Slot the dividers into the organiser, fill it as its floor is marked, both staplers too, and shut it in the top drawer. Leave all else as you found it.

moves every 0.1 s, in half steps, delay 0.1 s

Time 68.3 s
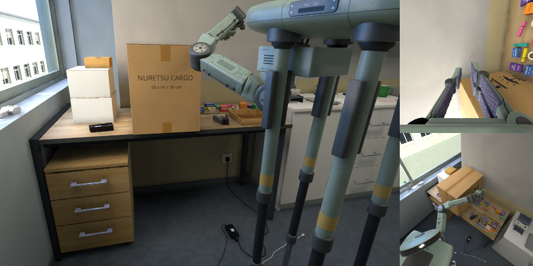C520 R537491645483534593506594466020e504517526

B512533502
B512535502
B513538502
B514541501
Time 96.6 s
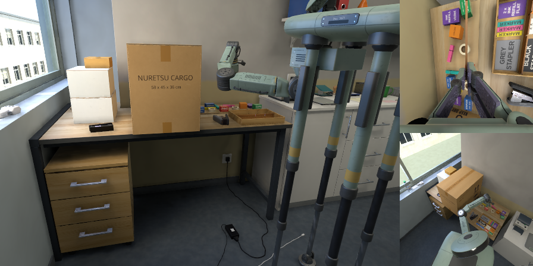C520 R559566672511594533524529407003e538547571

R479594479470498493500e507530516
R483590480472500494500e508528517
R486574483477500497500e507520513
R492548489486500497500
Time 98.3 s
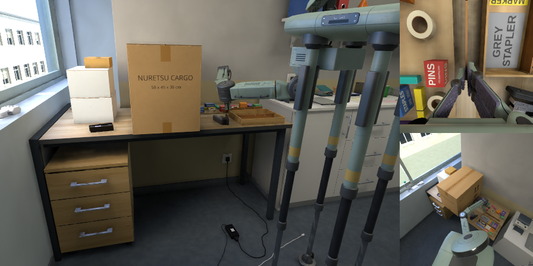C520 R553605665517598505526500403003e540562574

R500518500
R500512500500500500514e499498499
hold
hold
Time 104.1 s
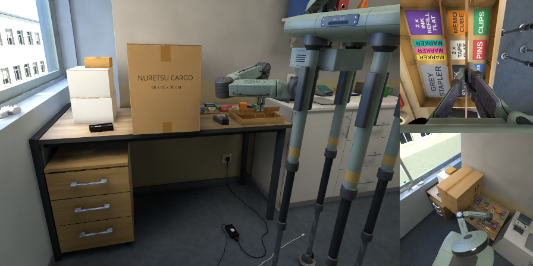C520 R599598626503600501525500403003e535555564

hold
hold
hold
R500506500
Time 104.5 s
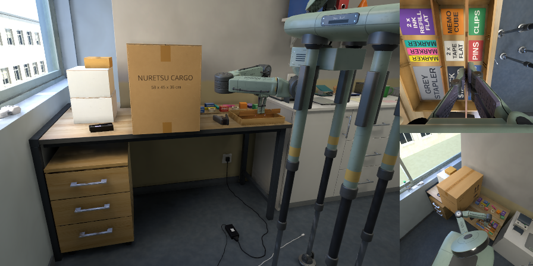C520 R600599624503600500525500403003e534549561

R500512500
R500510500
R499504499
R496502499
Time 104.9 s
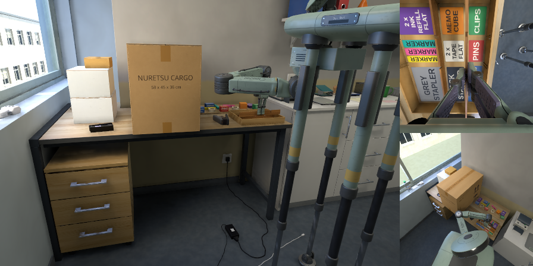C520 R600601624503600501525500403003e534550561

R496502499
R497502500
hold
R499504501499500504500
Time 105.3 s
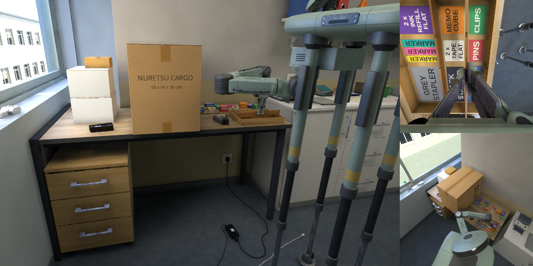C520 R599601624503600501525500403003e534550560

R500506500499500507500
R500504500
hold
hold
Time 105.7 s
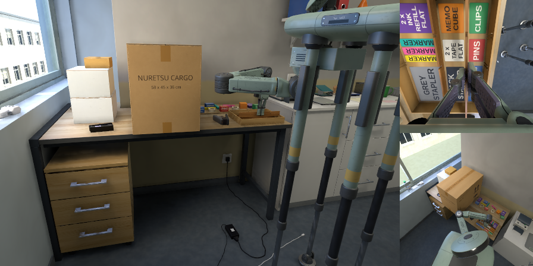C520 R599602624500600500525500403003e534549562

R500500500500502500500
R501502499
R501504499
R500506500
R500508500
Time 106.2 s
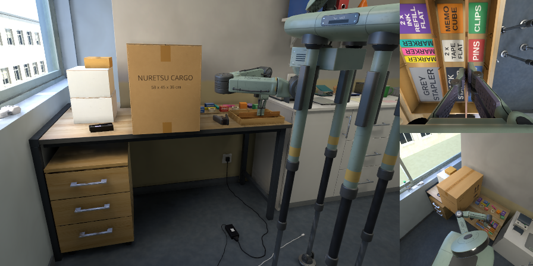C520 R599603624500600500524500403003e534550562

R500508500500500500500
R500510500
R500514500
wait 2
R500504500
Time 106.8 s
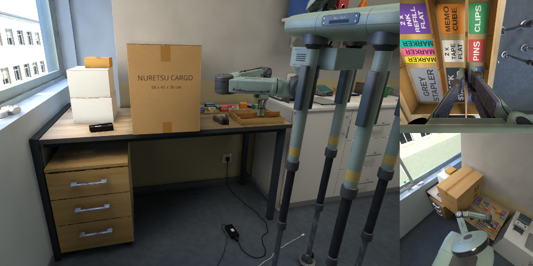C520 R599603624500600501524500403003e534550562

R500496500
R500494500
hold
hold
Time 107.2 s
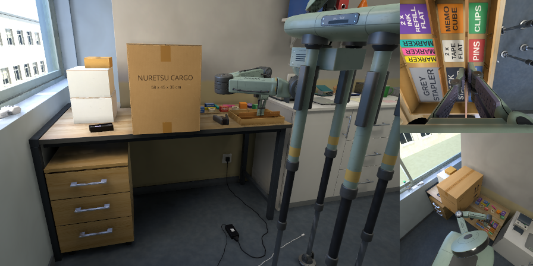C520 R599602624500600500524500403003e534550562

hold
R500500497
R500502497
R499504499
R500506500
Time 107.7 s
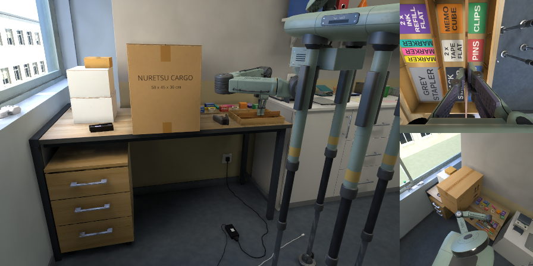C520 R599602624500600500524500403003e534550562

R500506500
R500508500
R500510500
R500510500
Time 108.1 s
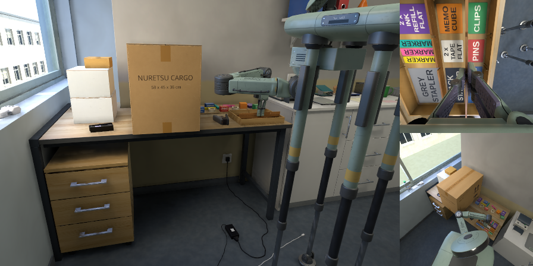C520 R599603624501600500524500403003e534551561

hold
hold
hold
R500510500
R500520500
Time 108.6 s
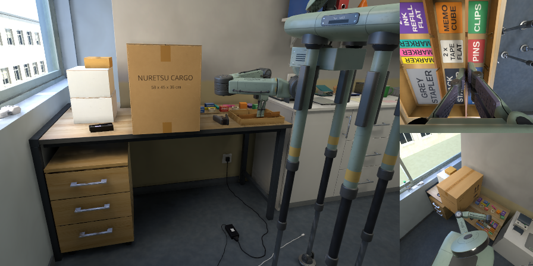C520 R599605624501600500524500403003e534552561

R500524500
R500532500
R500538500
R500540500499500501510e500510500
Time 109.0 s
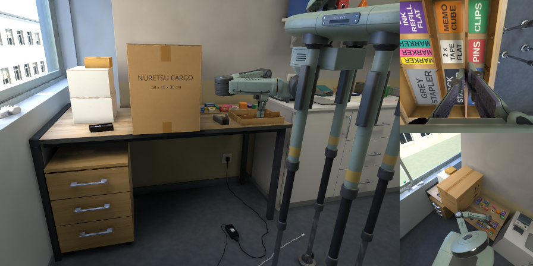C520 R599605624500600501524501403003e534552561

R500532500
hold
hold
hold
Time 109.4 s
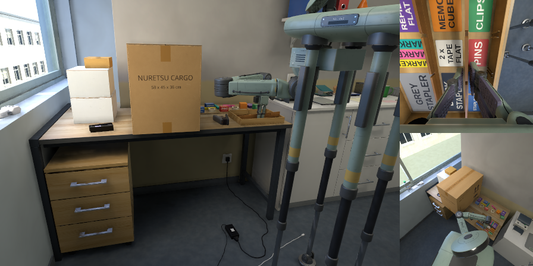C520 R599611624500600500524500403016e534554561

hold
hold
R500472500
R499442501500500500504
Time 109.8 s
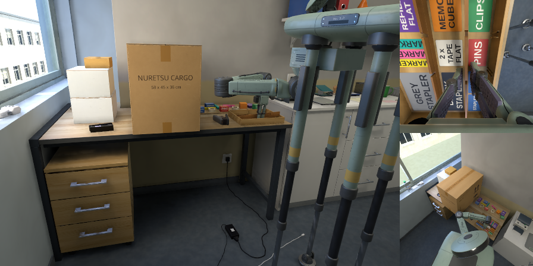C520 R599611624500600500524500403016e534554561

R499426510503500500500
R497418523508500503500e503452508
R496404538516500504500
R494390551521500504500
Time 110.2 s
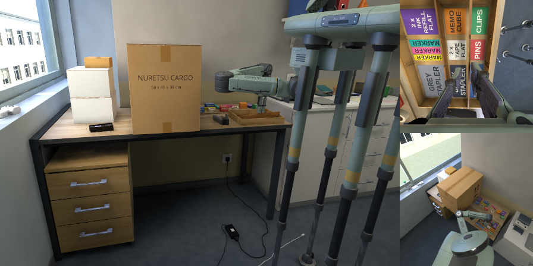C520 R599595626499600504524504403020e535546562

R496384558524498504500
R496384561525498506500e517440520
R494386565527498507500e517440517
R493386572528500509500e520444520
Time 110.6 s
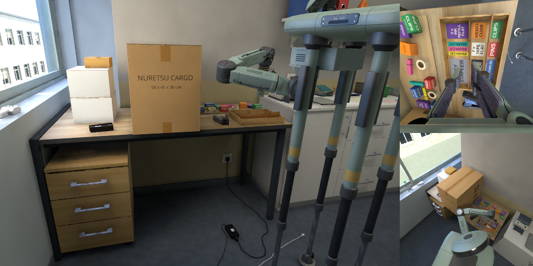C520 R598571638495598520524521405020e537534566

R491392579533502507500e520454517
R491398582537502509500e517462514
R490400589540504509500e517468514
R491400593540504509500e517472517
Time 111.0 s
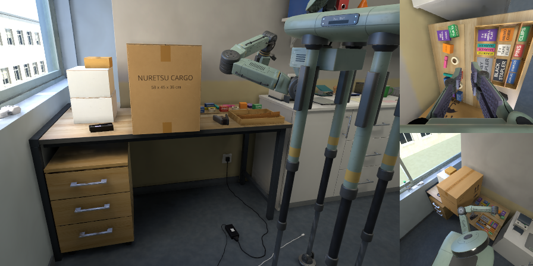C520 R596547654490590542522543412020e541523570

R490404592540504509500e517478520
R490402592540504509500e517480520
R490404592540502509500e518482521
R491402593542502509500e520484523
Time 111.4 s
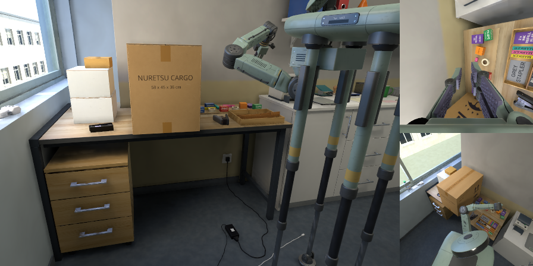C520 R594526674487574566516567427020e546518574

R490402592542504509500
R489404590540504509500e521514544
R491414582535504507500e521520547
R493424575533502507500e521510535
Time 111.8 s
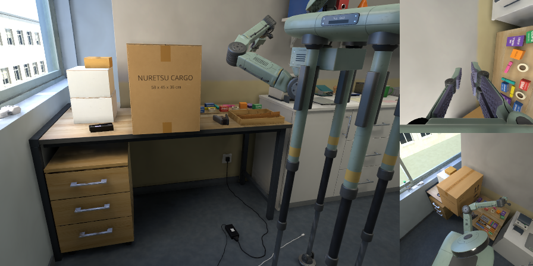C520 R592504694485552584510586449020e551516581

R493446552525502506500e514502520
R496468530516502504500
R497486514508500503500
hold
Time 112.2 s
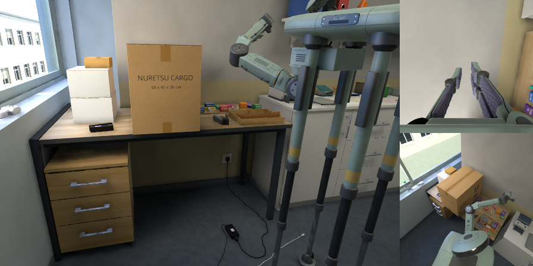C520 R591491705485536592506593465020e554517587

R500500503
hold
hold
B498503500
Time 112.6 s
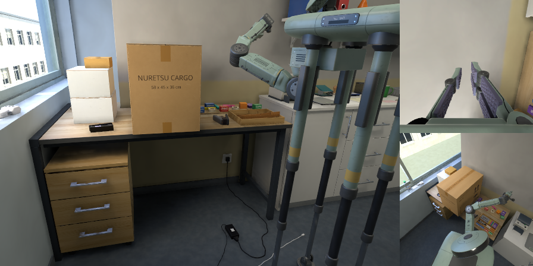C520 R591491706485534593505594466020e555517587

B495509500
B492516501
B490521501
R499500499 B487526501
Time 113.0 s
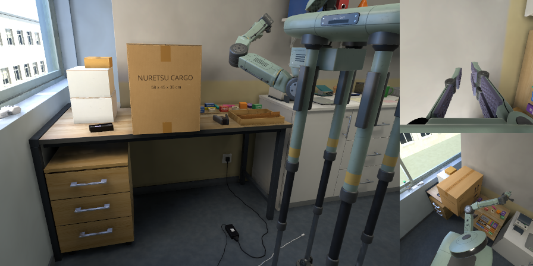C520 R589491703484534593505594466020e552517584

B485530501
B482535502
B481538502
B480539502
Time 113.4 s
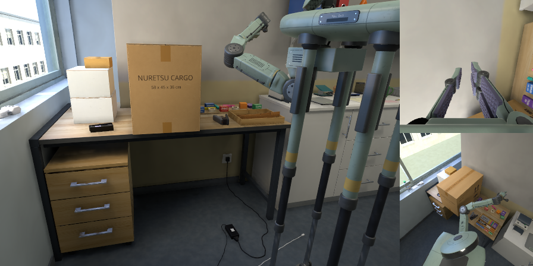C520 R581491690484534593505594466020e544517571

B480540502
B479541502
B479541502
B481538502
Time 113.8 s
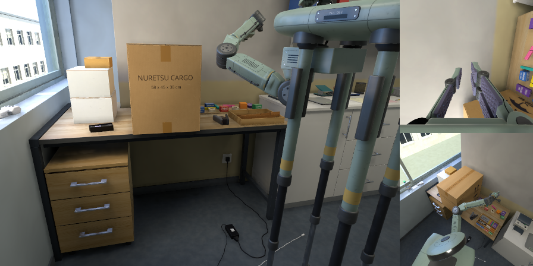C520 R569491673483534592506594466020e533517554

B482535501
B484532501
B486528501
B488524501
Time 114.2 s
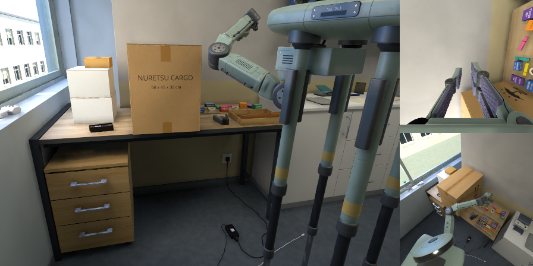C520 R559491657483534592506594466020e524517538

B491517501
B494512501
hold
B500502500
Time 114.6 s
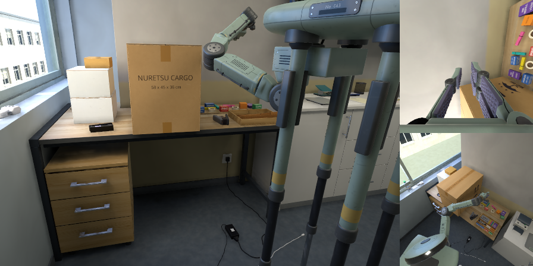C520 R553491649483534592506594466020e518517529

B501504500
B502508500
B504512501
B506516501
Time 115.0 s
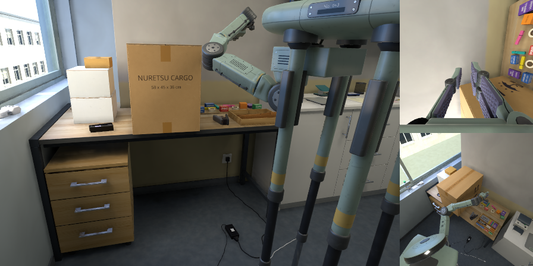C520 R552491648483534592506594466020e517517529

B507519501
B507522501
B508525501
B510529501
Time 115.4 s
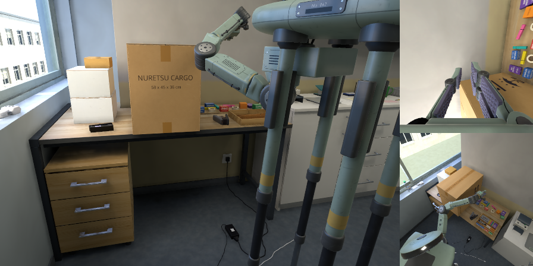C520 R541491646482534592506594466020e505517526

B511531501
B511533501
B512536501
B513538502
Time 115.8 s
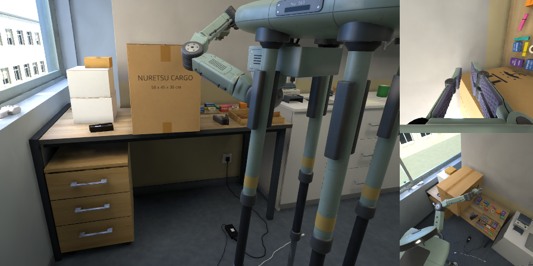C520 R528491643482534592506594466020e494517523

B514540502
B514542502
B514542501
B515543502
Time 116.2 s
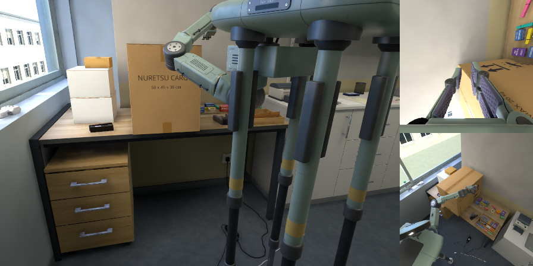C520 R506491637482534592506594466020e471517517

B515544502
B516545502
B515544501
B515544502
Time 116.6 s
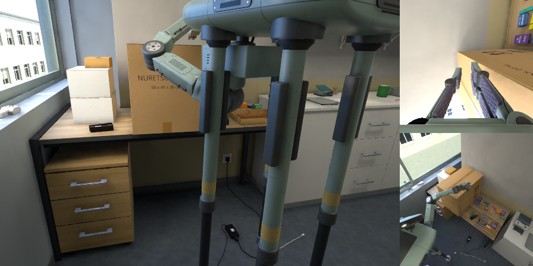C520 R488491632481534592507594466020e456517512

B515543502
B515542502
B514540501
B513539501
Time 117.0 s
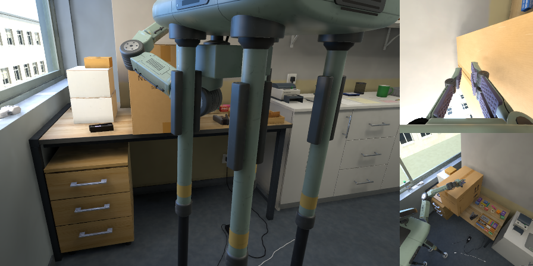C520 R467491627481534592507594466020e436517507

B512537502
B512535502
B511532501
B510530501
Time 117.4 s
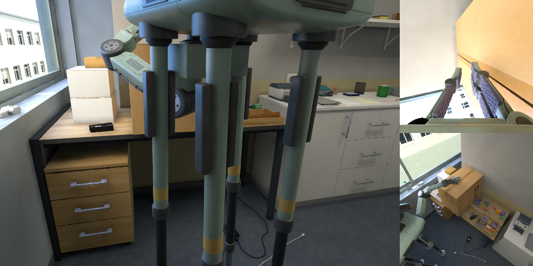C520 R448491622480534592507594466020e415517501

B509527501
B508524501
B507521501
B506517501
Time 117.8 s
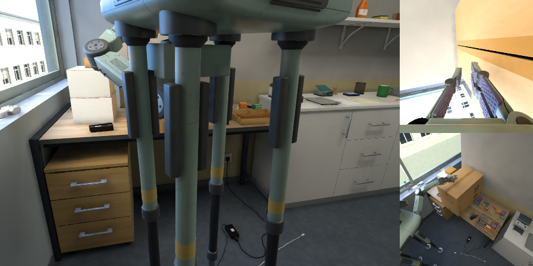C520 R436491618480534592507594466020e404517498

B505513501
B504509500
B502506500
hold
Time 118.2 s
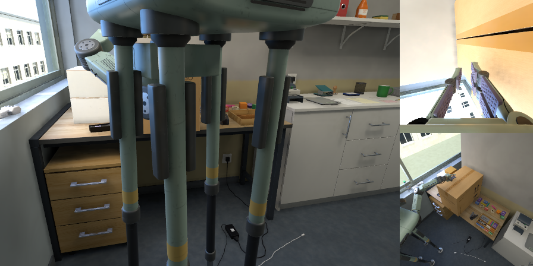C520 R430491617480534592507594466020e399517496

B504502500
B512505500
B520509501
B528513502
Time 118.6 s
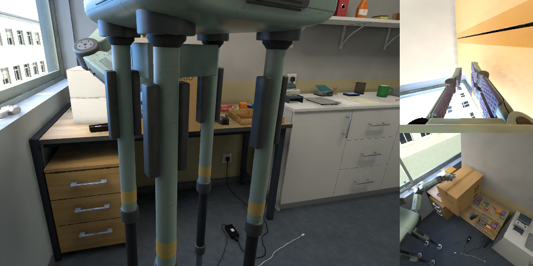C520 R428490618480534592507594467020e397517497

B535517502
B542520502
B549523502
B554525502
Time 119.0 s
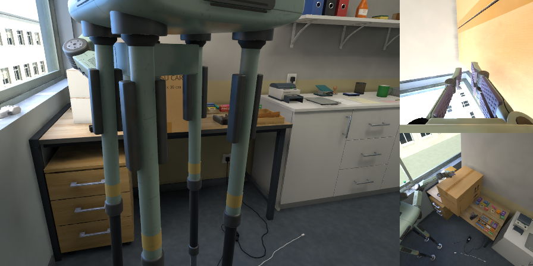C520 R413491625479534592507594467020e382517505

B557526503
B559527503
B561528503
B563530503
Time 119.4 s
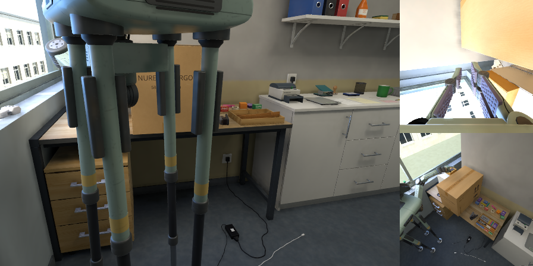C520 R387491639478534591507594466020e358517518

B562529503
B560528503
B559527503
B555526503
